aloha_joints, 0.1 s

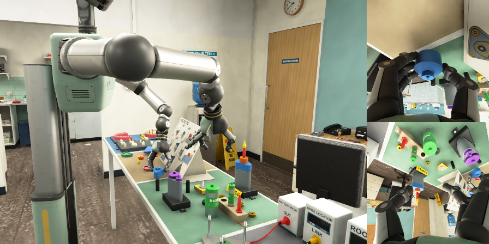R joints 84 64 -89 114 -59 3 -15, 524 -204 274, 21 44 -87, -90 43 0, 63, tips 0 -42 144, 23 103 129, 0 39 147, -23 98 133. L joints 53 61 -93 115 -51 -9 -64, 327 182 58, -12 -40 -91, 95 -30 1, 51, tips 0 36 144, 23 -27 146, 0 -33 146, -23 -27 146. Torso joints 926. Base. Camera 289 -1080 525, 13 98 -17, 99 -13 0
[0.923, 1.059, -1.618, 2.013, -0.890, -0.162, -1.119, 0.41, 0.000, 0.036, 0.144, 0.023, -0.027, 0.146, 0.000, -0.033, 0.146, -0.023, -0.027, 0.146, 1.464, 1.122, -1.549, 1.998, -1.023, 0.056, -0.258, 0.50, 0.000, -0.042, 0.144, 0.023, 0.103, 0.129, 0.000, 0.039, 0.147, -0.023, 0.098, 0.133, 0.926, 0.000, 0.000, 0.000]

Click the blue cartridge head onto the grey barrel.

[0.936, 1.057, -1.628, 2.019, -0.889, -0.161, -1.105, 0.29, 0.000, 0.010, 0.137, 0.023, -0.012, 0.142, 0.000, -0.017, 0.143, -0.023, -0.011, 0.142, 1.462, 1.121, -1.550, 1.998, -1.021, 0.054, -0.259, 0.50, 0.000, -0.042, 0.145, 0.023, 0.103, 0.129, 0.000, 0.039, 0.147, -0.023, 0.103, 0.129, 0.926, 0.000, 0.000, 0.000]
